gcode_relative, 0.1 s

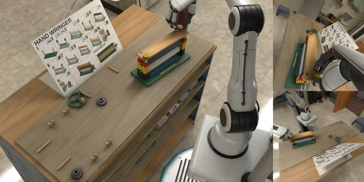R 398 -445 191, 0 0 -100, 79 62 0, 19, tips 22 45 176, 34 86 177, 9 86 176, -14 57 87, -30 57 78. Camera 212 754 1172, 20 -59 -78, -94 -33 1

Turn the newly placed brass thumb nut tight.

G91 G1 X-0.5 Y0.2 Z0.0 A-0.2 B0.0 C-5.8 S4.3
M100 (thumb) -0.3 -2.0 1.0
M100 (index) -0.1 1.5 0.4
M100 (middle) 0.3 1.6 0.7
M100 (ring) -0.4 0.5 -1.3
M100 (little) 0.0 0.2 -1.1
